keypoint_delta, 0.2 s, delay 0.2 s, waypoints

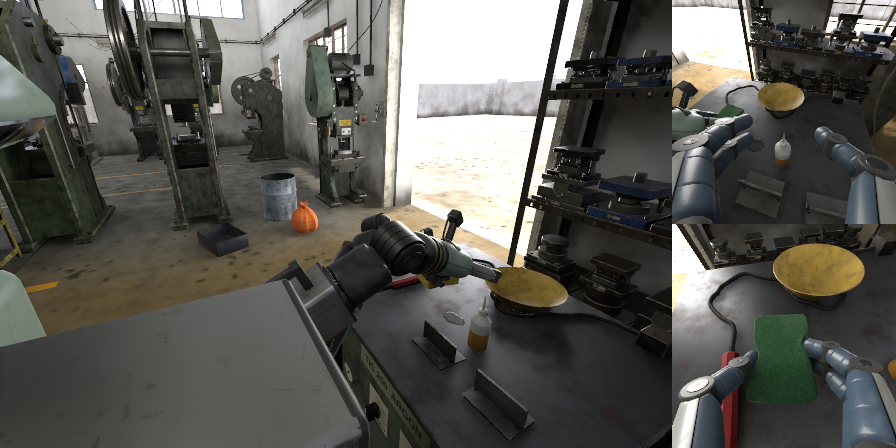R 266 457 754, 71 67 21, 27 1 -96, 47, tips 0 -34 145, 12 29 146, -12 31 147. L 254 303 528, 71 44 55, 61 0 -79, 68, tips 0 43 146, 12 -42 147, -12 -42 147. Camera 540, -1 37 93, 100 3 0

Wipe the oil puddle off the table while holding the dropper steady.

R500500500504501486496500513t500505499i500498500m500496499 L501513499502501497496501504t500500500i500501500m500501500
